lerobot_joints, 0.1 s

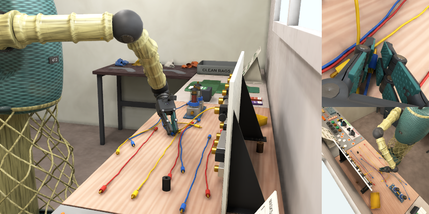R joints 96 -17 53 87 77 91 -25, 647 215 30, 47 -53 -71, -75 -66 -1, 14. Torso joints 715. Camera 1089 -1113 527, -34 90 -27, 94 35 0
{"j1.pos": 95.5, "j2.pos": -16.6, "j3.pos": 52.6, "j4.pos": 86.9, "j5.pos": 76.5, "j6.pos": 91.4, "j7.pos": -25.0, "grip.pos": 13, "t1.pos": 714.7}

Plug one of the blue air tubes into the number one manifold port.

{"j1.pos": 95.4, "j2.pos": -16.7, "j3.pos": 52.4, "j4.pos": 86.8, "j5.pos": 76.3, "j6.pos": 91.3, "j7.pos": -24.8, "grip.pos": 0, "t1.pos": 714.5}
